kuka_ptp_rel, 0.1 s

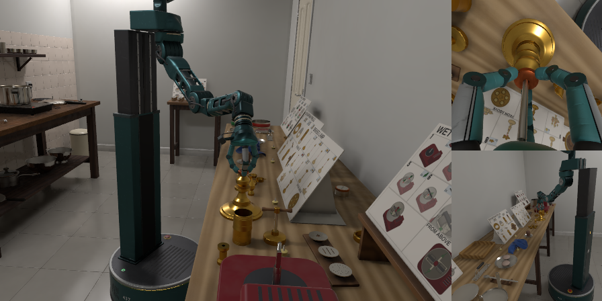R joints 27 50 55 -20 -69 -146, 611 -309 160, 4 0 -100, -51 86 -2, 30, tips 0 -24 151, 20 11 151, -21 12 151. Torso joints 714. Base. Camera 1040 -1343 535, -42 87 -26, 89 44 4

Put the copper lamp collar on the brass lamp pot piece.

PTP_REL {A1 0.01, A2 -0.02, A3 0.05, A4 0.01, A5 -0.02, A6 -0.02}
GRIP(15.1)
SET_thumb({thumb_x 0.0, thumb_y -14.0, thumb_z 5.0})
SET_index({index_x 12.0, index_y 8.0, index_z 6.0})
SET_middle({middle_x -14.0, middle_y 12.0, middle_z 8.0})
